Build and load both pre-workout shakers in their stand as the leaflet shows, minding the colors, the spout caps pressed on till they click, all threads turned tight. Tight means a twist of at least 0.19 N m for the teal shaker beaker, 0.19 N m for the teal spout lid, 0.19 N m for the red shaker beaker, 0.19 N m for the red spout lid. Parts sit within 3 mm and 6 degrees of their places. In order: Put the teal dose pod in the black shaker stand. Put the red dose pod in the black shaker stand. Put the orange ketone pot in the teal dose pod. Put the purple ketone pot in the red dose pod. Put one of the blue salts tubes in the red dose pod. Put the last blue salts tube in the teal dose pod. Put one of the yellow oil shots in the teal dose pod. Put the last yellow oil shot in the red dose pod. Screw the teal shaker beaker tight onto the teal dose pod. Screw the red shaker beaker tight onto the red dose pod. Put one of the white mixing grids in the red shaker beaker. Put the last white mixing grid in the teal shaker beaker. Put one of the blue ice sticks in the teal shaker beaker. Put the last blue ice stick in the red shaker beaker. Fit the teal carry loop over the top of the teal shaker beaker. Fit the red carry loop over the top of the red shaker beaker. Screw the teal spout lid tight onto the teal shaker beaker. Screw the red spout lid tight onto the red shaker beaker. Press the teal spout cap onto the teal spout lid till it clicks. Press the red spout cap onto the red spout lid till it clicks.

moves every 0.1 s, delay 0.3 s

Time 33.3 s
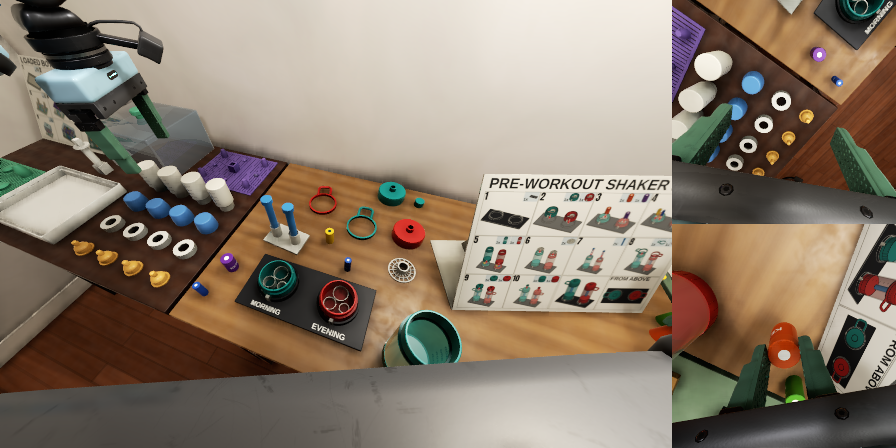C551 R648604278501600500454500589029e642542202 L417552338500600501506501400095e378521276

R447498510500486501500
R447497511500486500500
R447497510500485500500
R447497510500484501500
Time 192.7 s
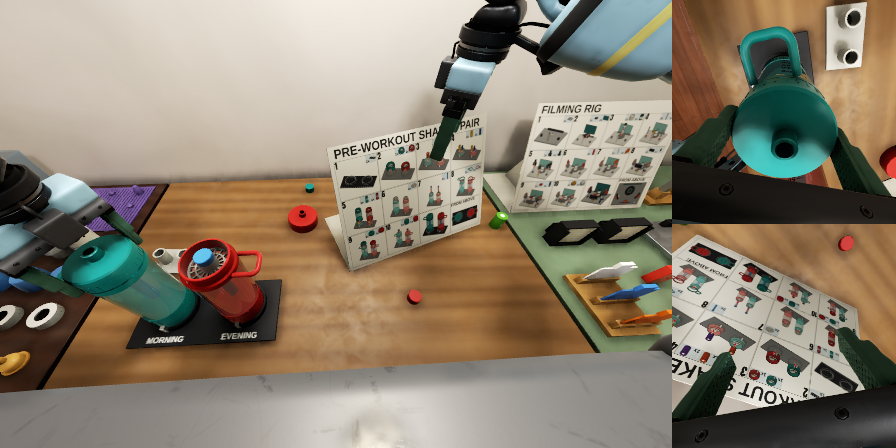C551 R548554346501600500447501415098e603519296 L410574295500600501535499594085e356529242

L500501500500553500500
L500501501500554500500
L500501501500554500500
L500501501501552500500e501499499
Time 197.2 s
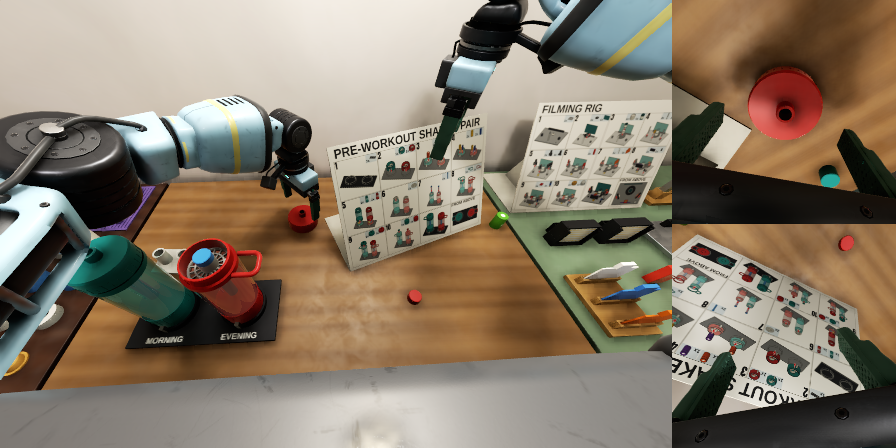C551 R548554346501600501447501415098e603518296 L473608361500600500429500571109e428535302

L500512500
L500518499
L499522500
L499523500
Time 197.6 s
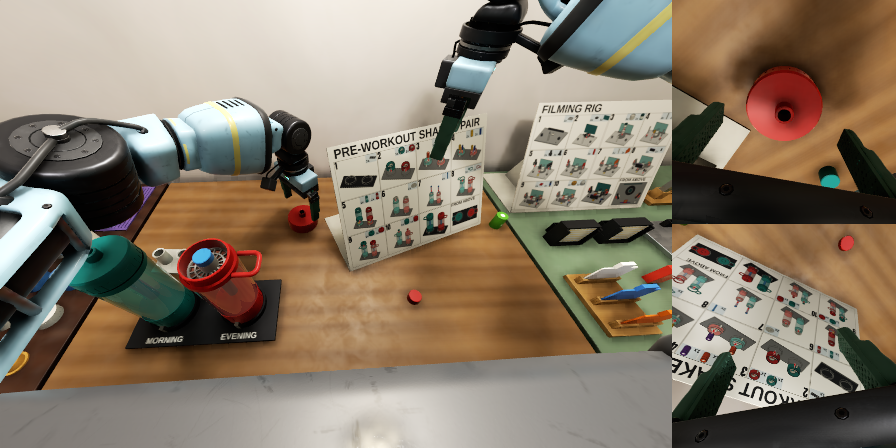C551 R548554346501600501447501415098e603518296 L473610362500600501430500571109e428536302

L500521500500500500488
L500516500
L500511500
L500505500
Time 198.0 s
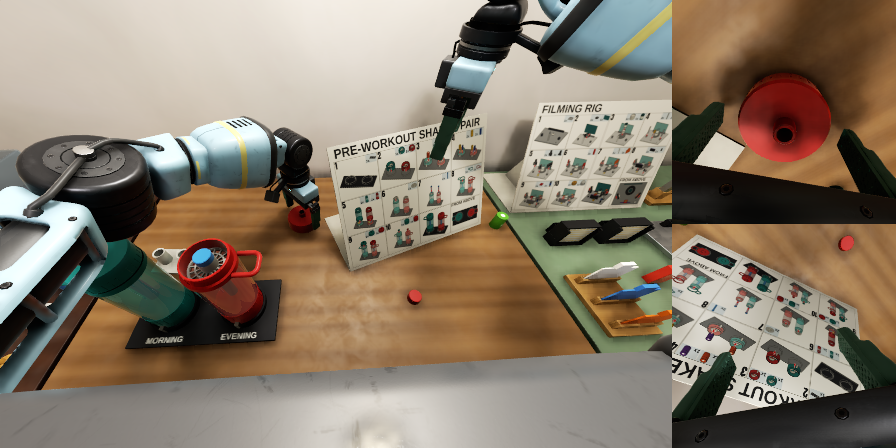C551 R548554346501600500447501415098e603518296 L473619361500600501430500571109e429542302

hold
hold
L500500500500500500478
hold
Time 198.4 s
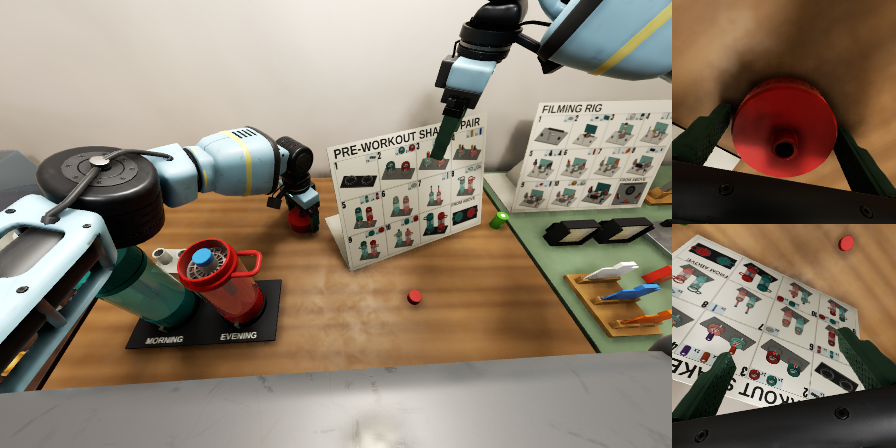C551 R548554346501600500447501415098e603518296 L473623362500600501430500571097e430545302

hold
hold
hold
hold
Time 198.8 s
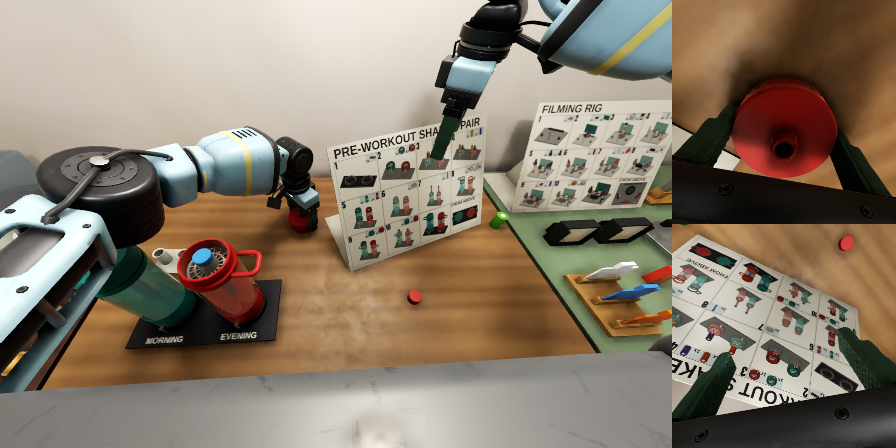C551 R548554346501600500447501415098e603518295 L473623362500600501430500571085e430545302

L500490500500499500500
L500478499500496500500e495484500
L499466498500490500500e493475500
L498458496499484500500e490472498
L497453493499480500500e487469496
L495450489500476500500e484466495
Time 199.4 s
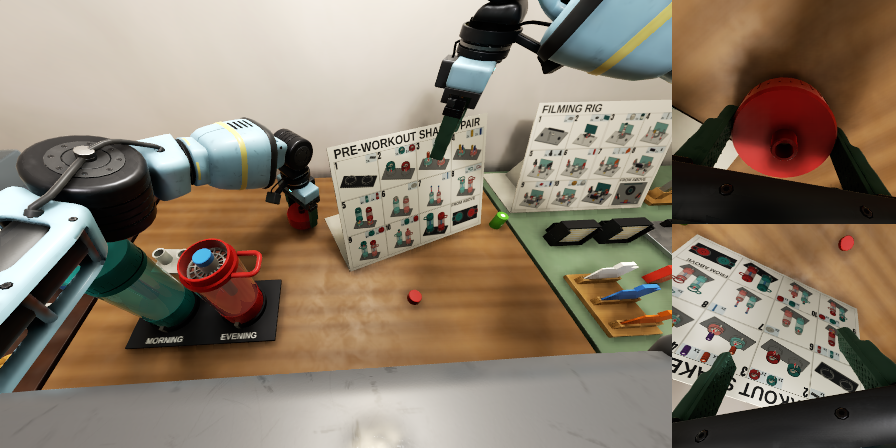C551 R548554346501600500447501415098e603518295 L473617361500600501426500568085e429542302

L493451484500473500500e479465491
L492455479499471500500e480465489
L490458475499470500500
L487461470499468500500
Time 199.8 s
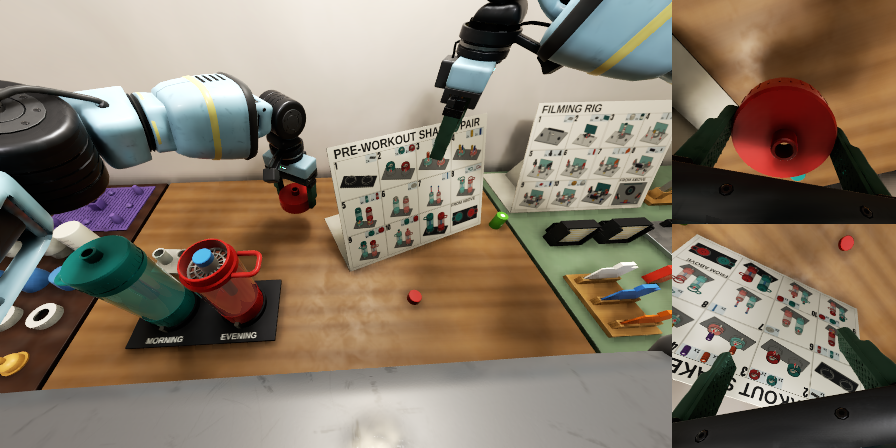C551 R548554346501600500447501415098e603518295 L472596357500600501408500540085e423528301

L485466465500467500500
L484469462500467500500e471470477
L483474459499467500500e471472474
L482479457499468499500e471475472
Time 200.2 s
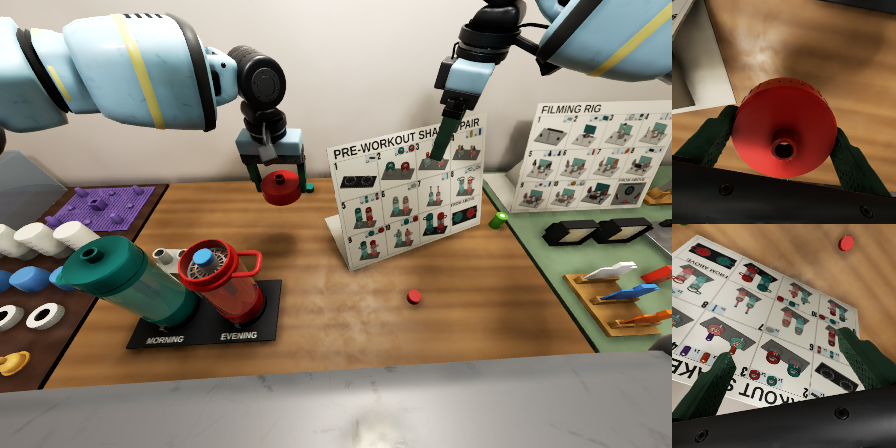C551 R548554346501600500447501415098e603519296 L467579345500600501400500494085e413514295

L482482456499469499500
L481483454499470500500e470487472
L481486453499472500500e466501475
L481488455499475500500e466508477
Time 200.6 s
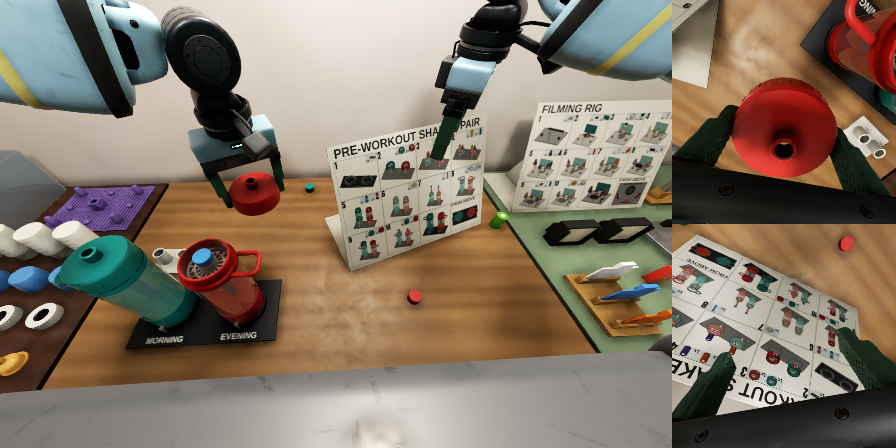C551 R548554346501600500447501415098e603519296 L460568327501600501414502448085e400501284

L482493458499479500500e469513480
L485498464499483500500e475511482
L489506475499488500500
L494510486499493500500
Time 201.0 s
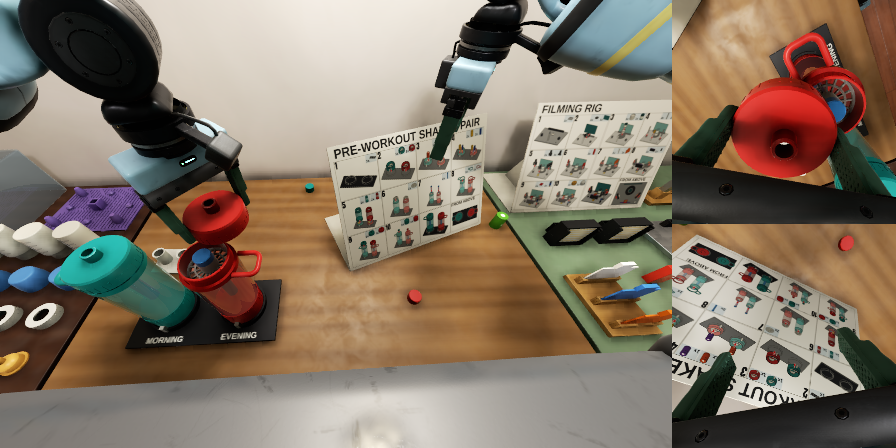C551 R548554346501600500447501415098e603519296 L452562307501600501442502419085e386500272

L498507494500496500500
L500503498500499500500
L500500500
hold
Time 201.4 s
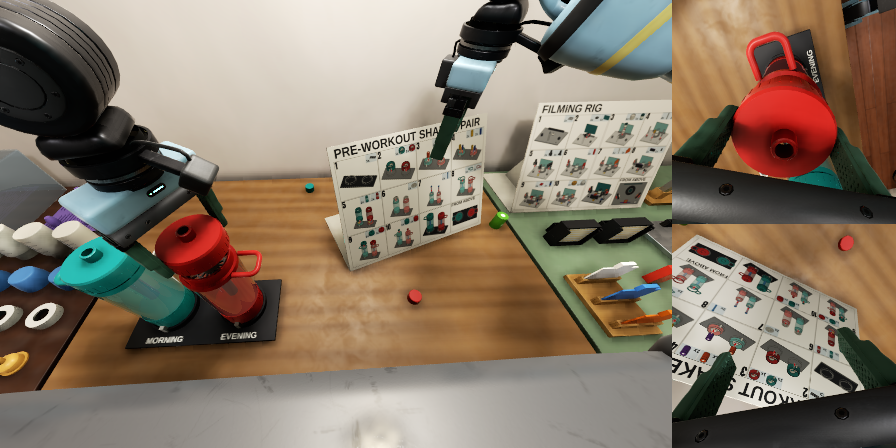C551 R548554346501600501447501415098e603518296 L448564297501600500455501411085e378503266

L500501500
L499507500
L498512500500500501500
L499512500
L500509500
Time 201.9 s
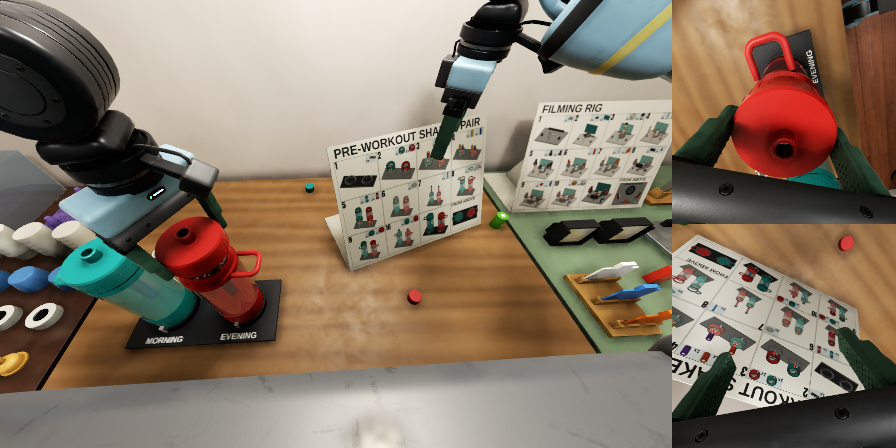C551 R548554346501600501447501415098e603518295 L448565297501600501455501410085e378503266

L500510500
L500511500
L500507500
hold
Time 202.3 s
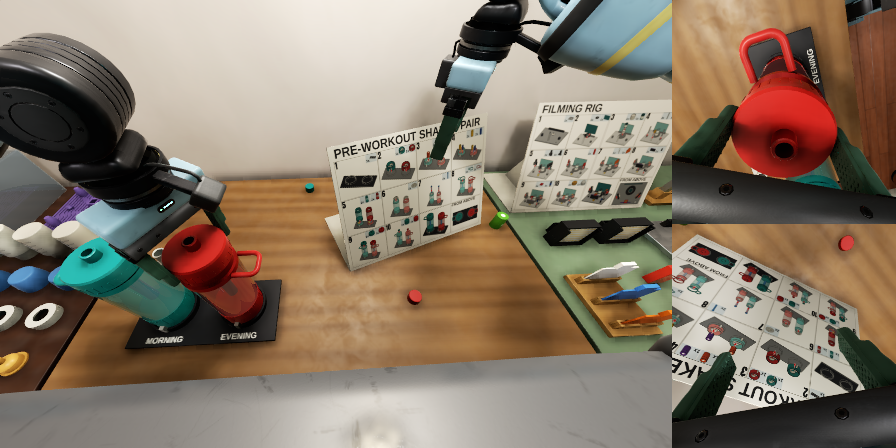C551 R548554346501600500447501415098e603518295 L447569297500600501456500410085e378505267

hold
L500501500500522500500
L500501501500544500500e499507503
L500501501500553500500
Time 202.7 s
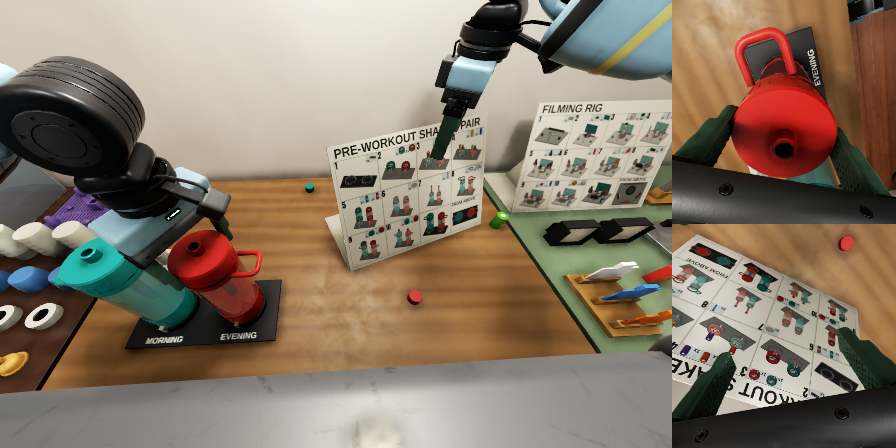C551 R548554346501600500447501415098e603518295 L447572297500600500456500410085e377506268

L500501500500553500500e498507502
L500501500500553500500
L500501500500553500500
L500501501500553500500e498507502
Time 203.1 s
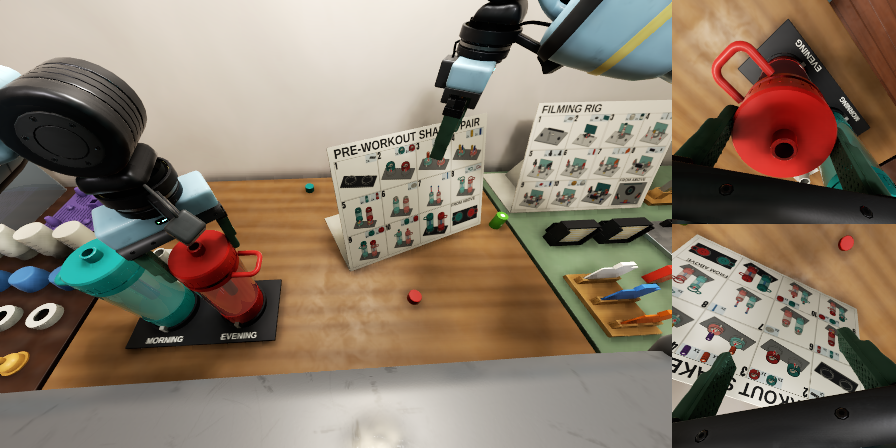C551 R548554346501600501447501415098e603518296 L447573298500600500417500445085e377509269

L500501500500554500500
L501501500500554500500
L501501500500553500500e499506502
L500501500500553500500
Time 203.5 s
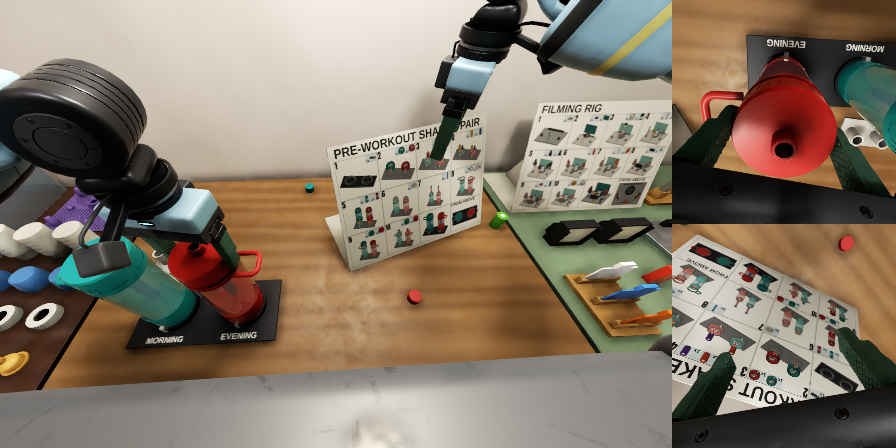C551 R548554346501600500447501415098e603519296 L447573298500600501402500521085e376513270

L500501500500553500500
L501501500500553500500e498507502
L501501500500554500500
L501501500500553500500
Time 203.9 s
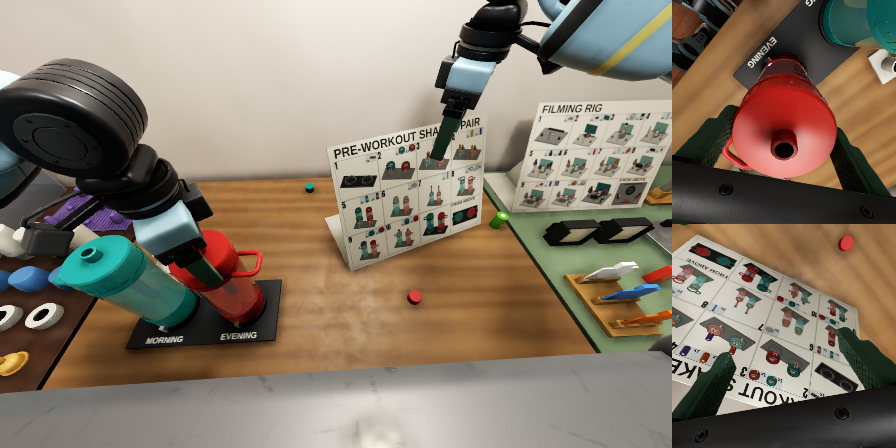C551 R548554346501600500447501415098e603519296 L447573298500600501440500580085e375516271

L500501500500553499500e500506501
L500501500500553499500
L501501500500553500500
L501501500500553500500e500506502
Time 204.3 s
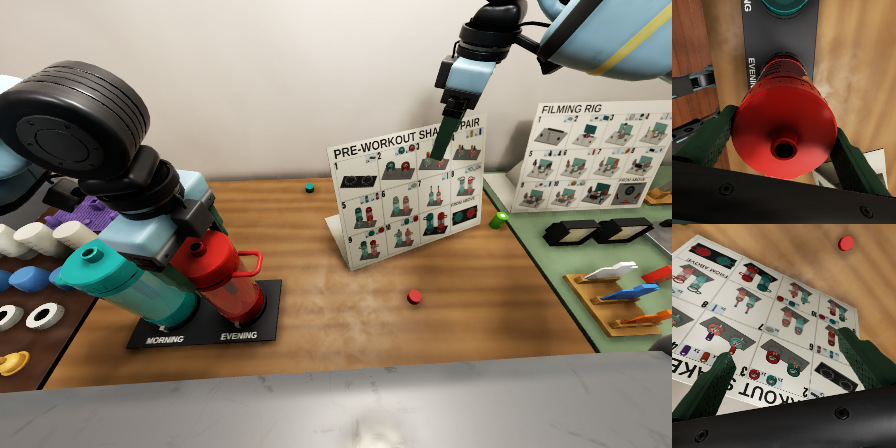C551 R548554346501600501447501415098e603519296 L448573298500600500525500597085e375519273

L500501500500554499500
L500501500500553499500
L501501500500553499500e500504501
L501501500500553500500
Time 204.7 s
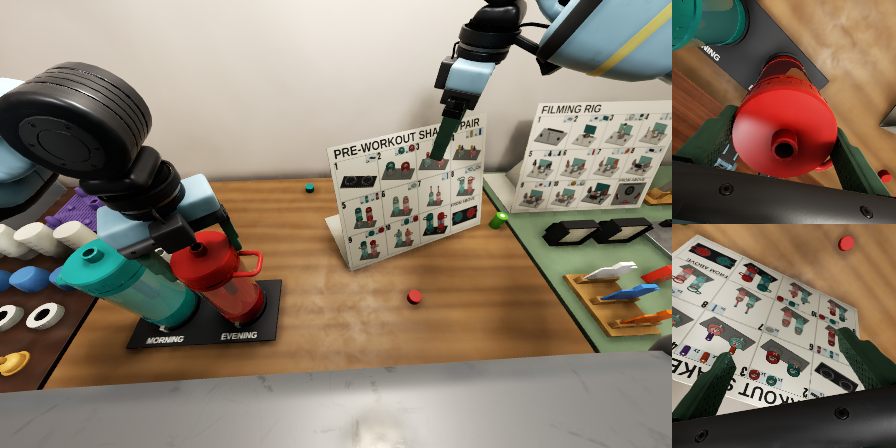C551 R548554346501600500447501415098e603519296 L448573298500600500587500549085e375522273

L501501500500553499500
L500501500500553499500e500507501
L500501500500549499500
L501501500500531499500
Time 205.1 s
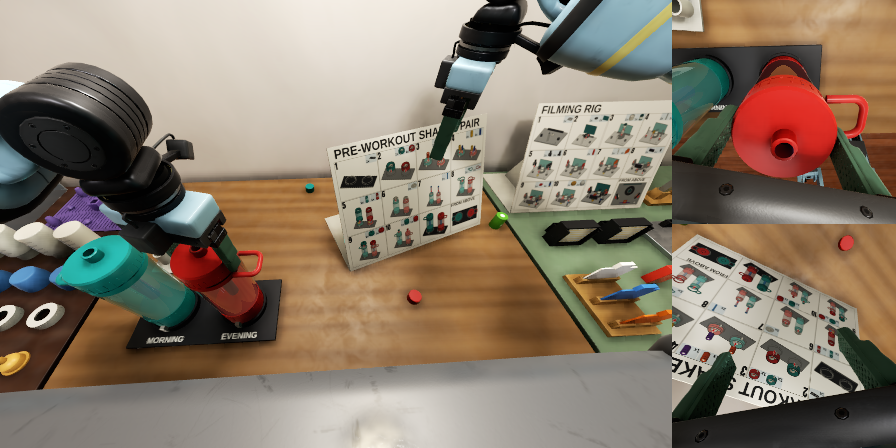C551 R548554346501600501447501415098e603519296 L447574298500600500596500471085e375524274

L501501500500511499500
hold
hold
L501501500500500500513
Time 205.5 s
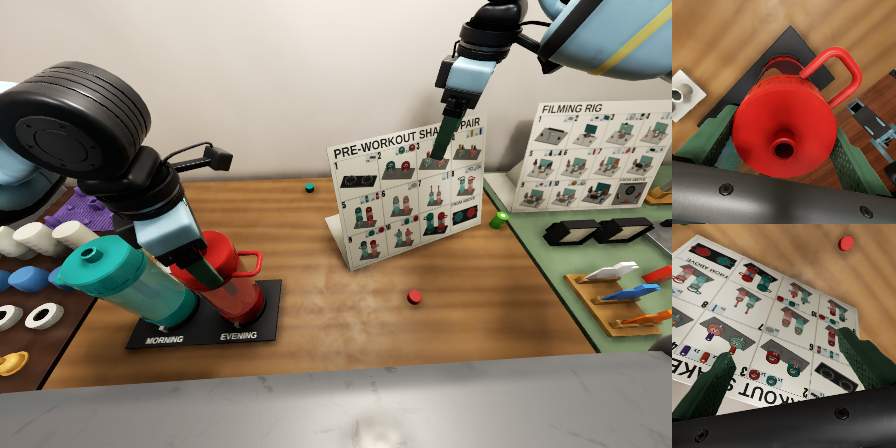C551 R548554346501600501447501415098e603518296 L447573297500600500558500418085e375527274

hold
hold
hold
L499499500500496499500
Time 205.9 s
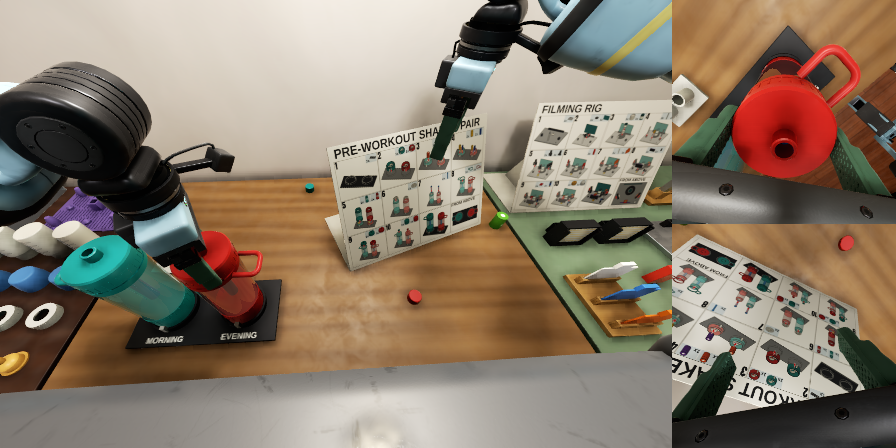C551 R548554346501600501447501415098e603518296 L447573297500600500556500417085e375527275

L500499500500479499500
L500499500500461500500e500492498
L500500501500452500500
L500499501500451500500
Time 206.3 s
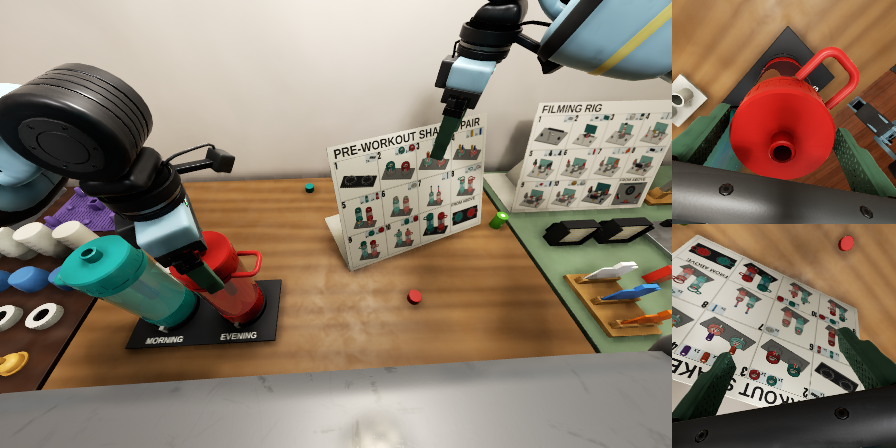C551 R548554346501600500447501415098e603518296 L447574297500600500557500418098e375527274

L500499500500451500500e499494498
L500500500500451500500
L500500500500451500500
L500501500500455500460e501495500
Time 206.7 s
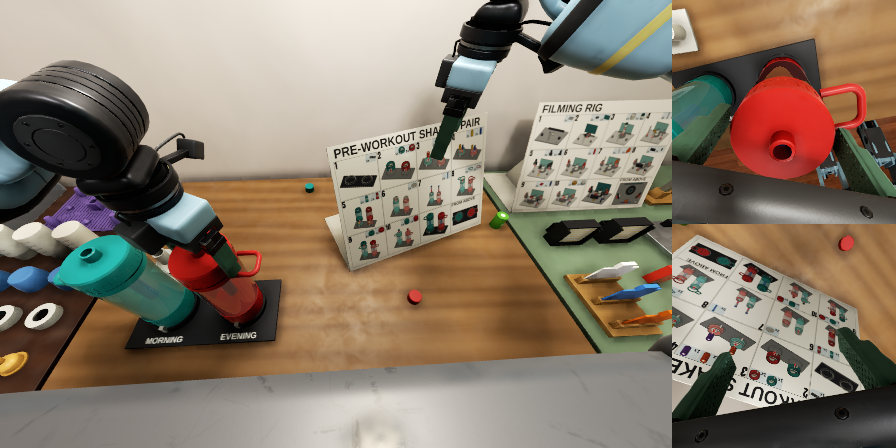C551 R548554346501600500447501415098e603518295 L447573298501600500596499471098e375524274

L500500500500472500460
L500500500500490500460
L500500500500498500490
L500500500500503500490
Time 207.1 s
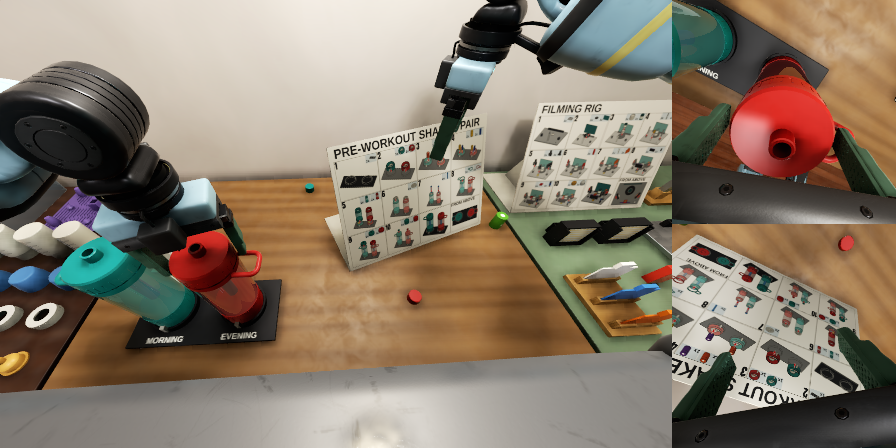C551 R548554346501600500447501415098e603519296 L447574298501600501591499541093e375522273

L500501500500519500490
L500501500500536500500e500503501
L500501500500543500500
L500501500500544500500
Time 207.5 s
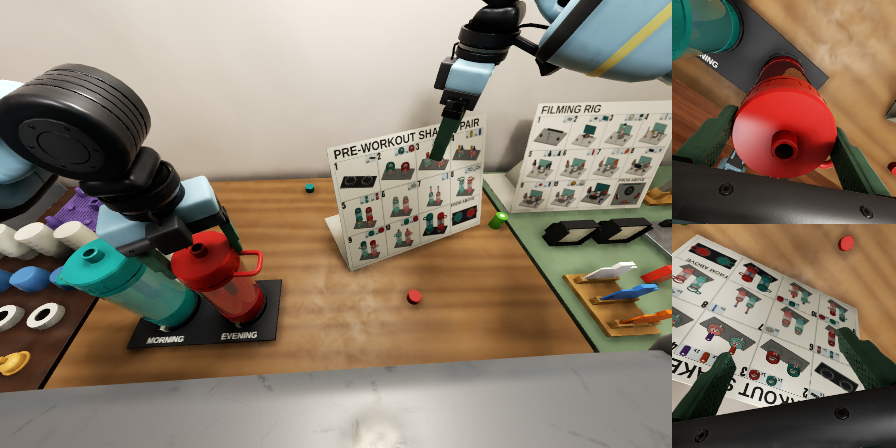C551 R548555346501600500447501415098e603519296 L447574298501600501588499548085e375522273

L500501500500544500500
L500501500500542500500e502503502
L500501500500533500500
L500501500501521500500
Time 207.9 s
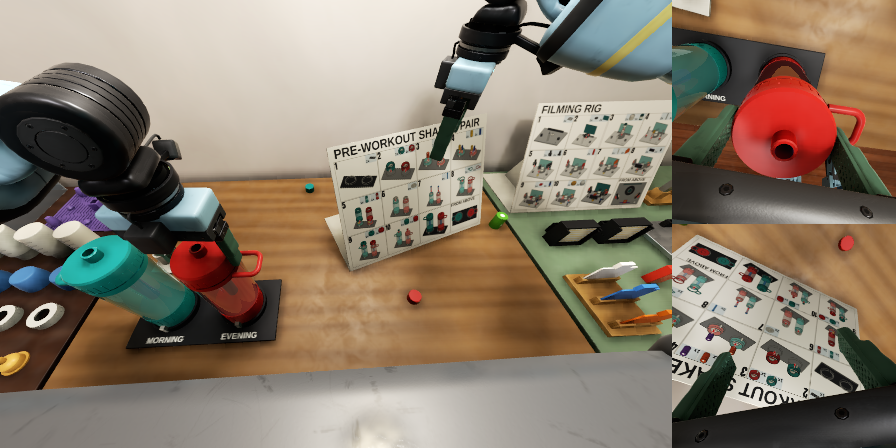C551 R548554346501600500447501415098e603519296 L447574298501600500600499491085e375524273

L500501500501511500500
hold
hold
L501501500500502501514
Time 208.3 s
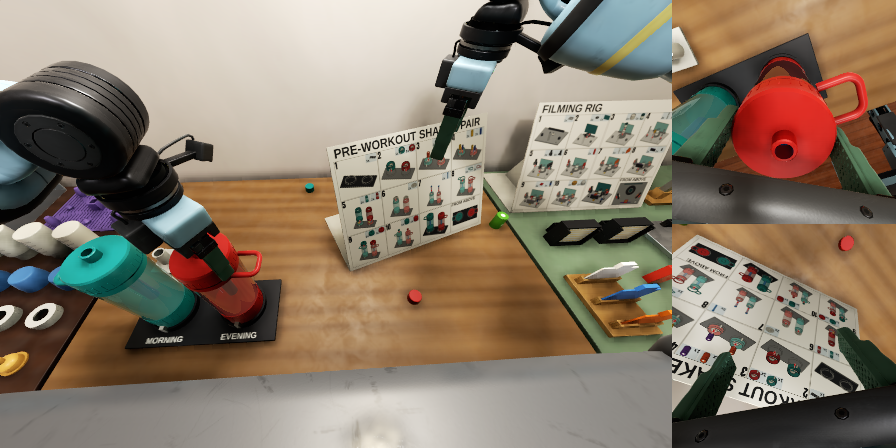C551 R548554346501600501447501415098e603518295 L447573297501600500584499446085e375525274

hold
hold
L500500500501502500500
hold
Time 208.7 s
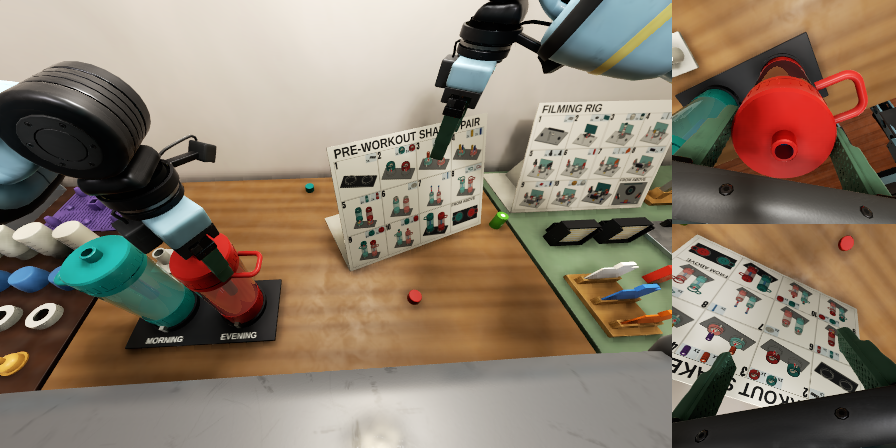C551 R548554346501600501447501415098e603518296 L447573297500600500583499444092e375525274

hold
hold
L500490500
L499479501500499500500
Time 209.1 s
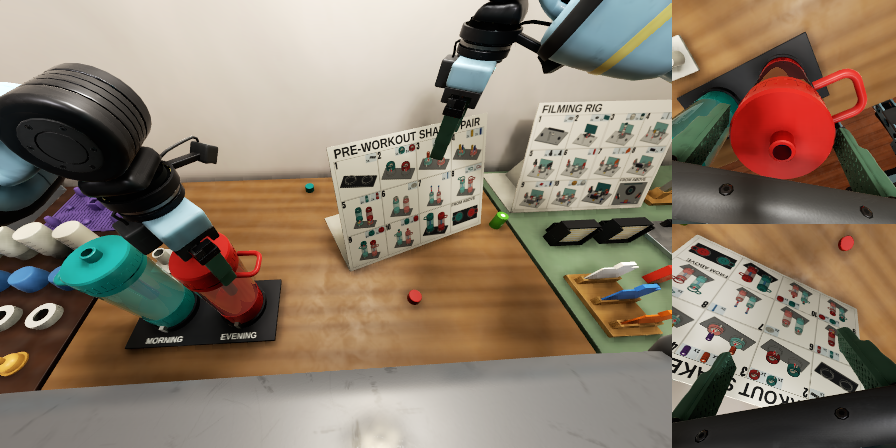C551 R548554346501600500447501415098e603518296 L448574297500600500582500443099e375525274

Re500500501 L498469503500497500500e502484497
L495464507500495500500e503481496
L488472518500490500500
L480484529499485500500
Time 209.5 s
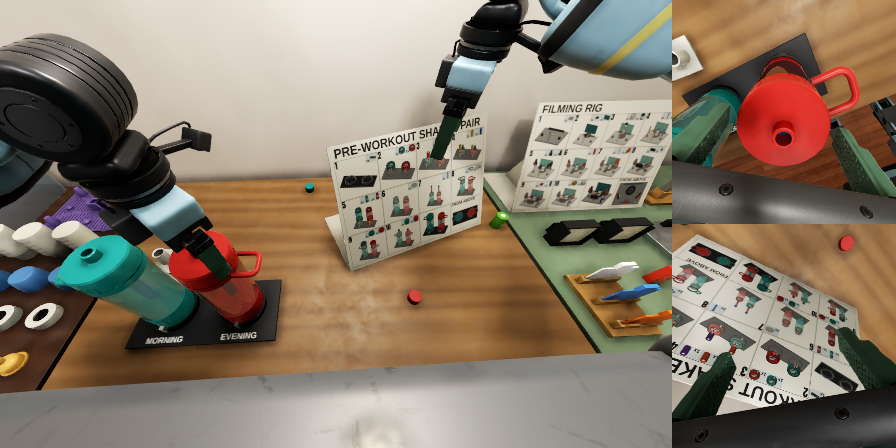C551 R548554346501600500447501415098e603518296 L447568298500600500583500444099e375524274

L476494533500483500500
L476502531500483500500
L478506529500483500500
L480507528501483500500e499501499
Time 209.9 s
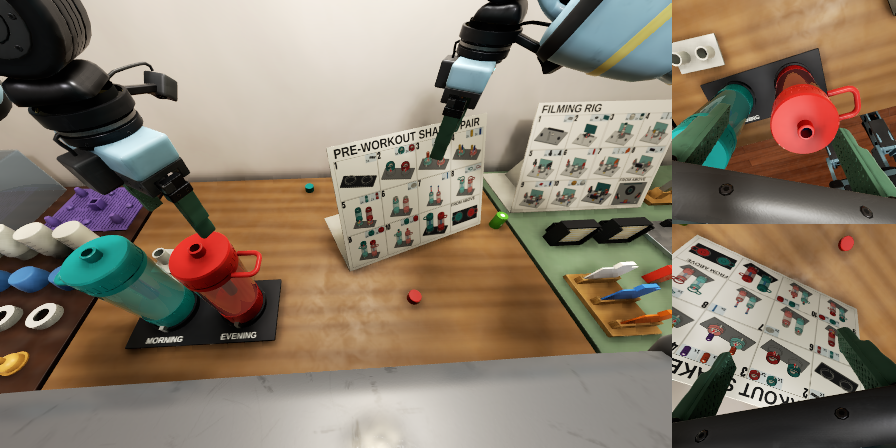C551 R548554346501600501447501415098e603519296 L442557305501600500590499456099e375519272

L481507528501483500500
L481508528500483501500
L479511529500482501500
L479512529500483500500
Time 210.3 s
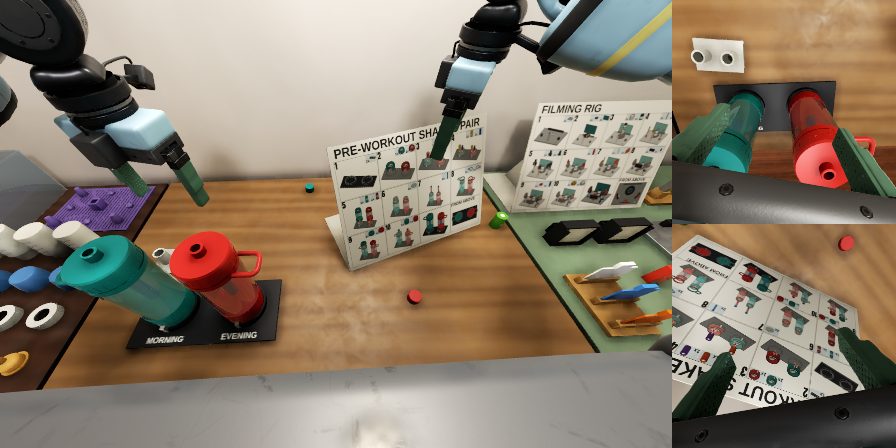C551 R548554346501600501447501415098e603519296 L432559318501600500598499480099e374521271

L479514528501485500500
L481516525501487501500
L487516518500490500500
L493515510500494500500
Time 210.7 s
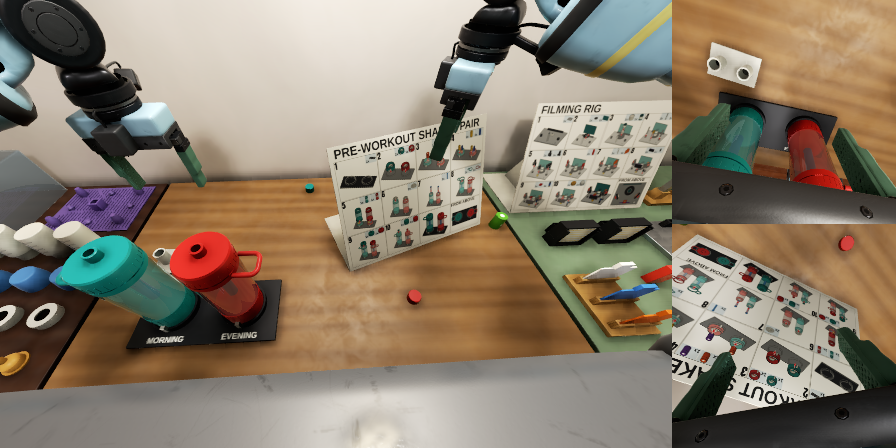C551 R548554346501600501447501415098e603519296 L422564332501600500600499509099e375523273

L497509504
hold
hold
hold
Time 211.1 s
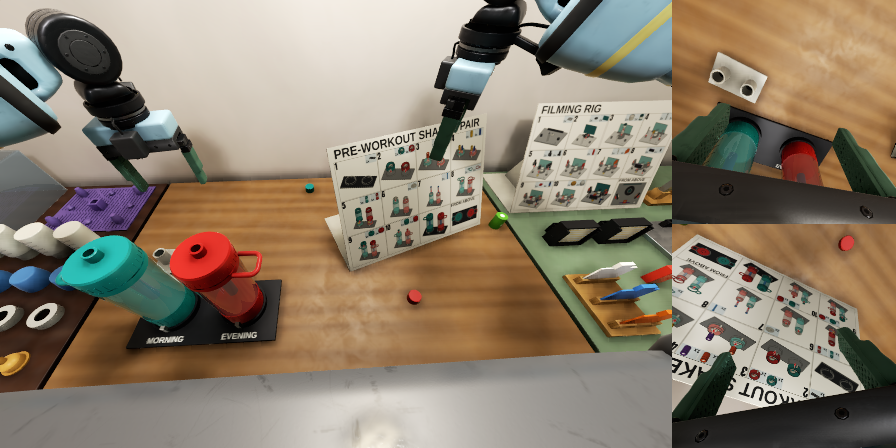C551 R548554346501600500447501415098e603519296 L417571339501600500598499522099e376527275

B500500499
B501501491
B503501477
L501500501 B505501461
B506502447
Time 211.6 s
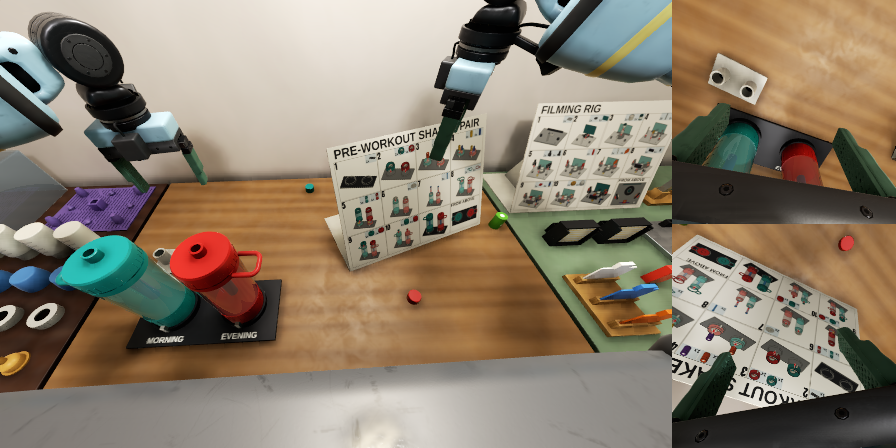C551 R548554346501600500447501415098e603519296 L417571339501600500598499522099e376527275

B507502438
B507502433
B507502433
B507502437
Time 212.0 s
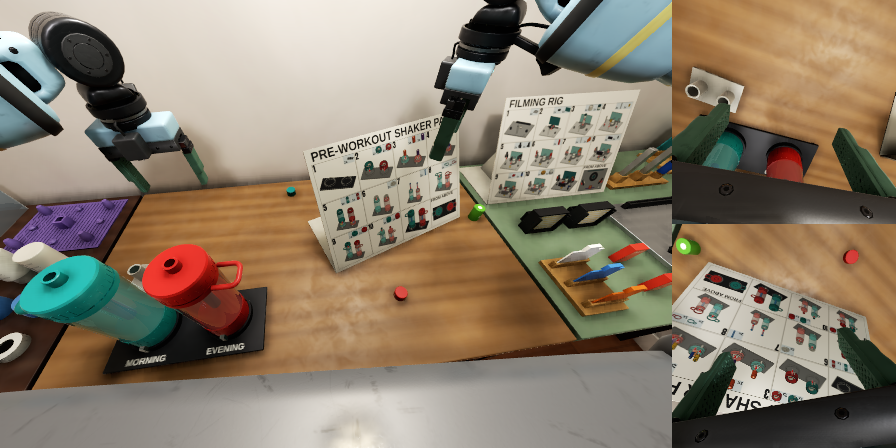C551 R548554346501600501447501415098e603519296 L417571339501600500598499522099e376527276

B507502444
B505501456
B503501471
B501501487
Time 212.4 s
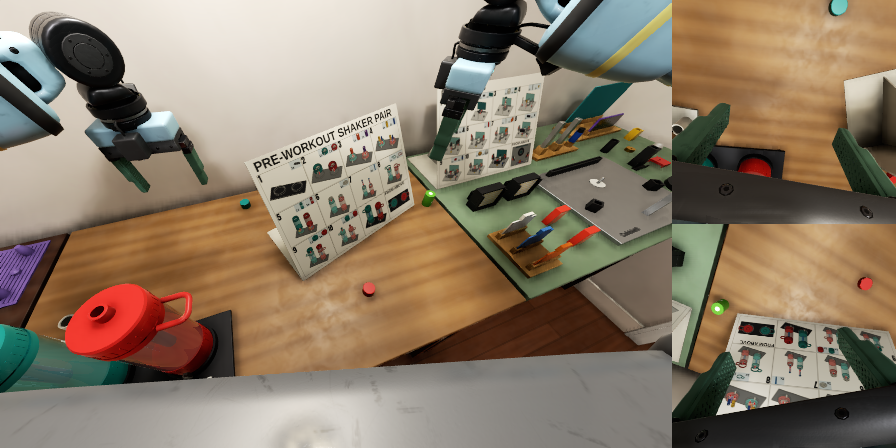C551 R548554346501600501447501415098e603519296 L417571339501600500598499522099e376527276

hold
hold
hold
hold
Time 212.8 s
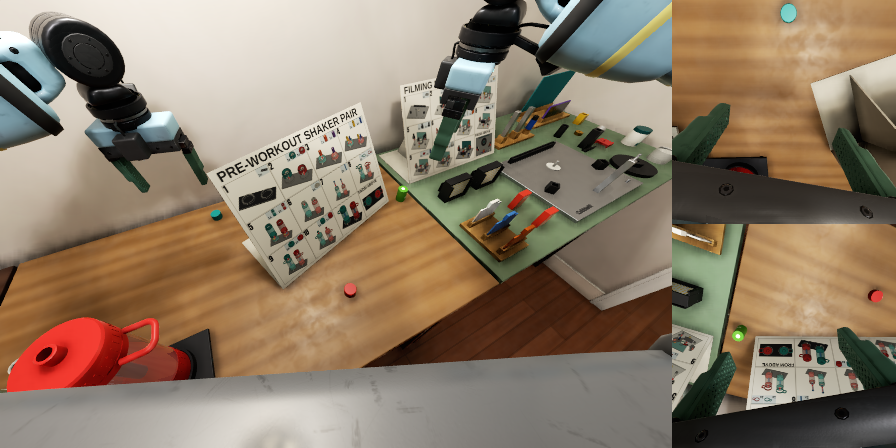C551 R548554346501600501447501415098e603519296 L417571339501600500598499522099e376527276

L498503506500494500494
L495507513500486500480
L493518518500476500500
L493527521500468500485
